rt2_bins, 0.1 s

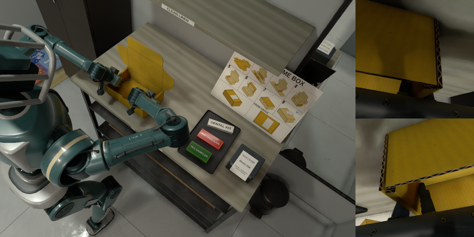R 512 -123 44, 57 3 -82, -4 100 1, 18. L 498 98 28, 57 3 -82, -6 100 -1, 9. Base. Camera -31 -596 1095, 45 27 -85, 64 -76 9

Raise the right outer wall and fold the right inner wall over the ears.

0 128 128 123 127 129 128 225 128 128 128 128 128 128 255 128 128 128
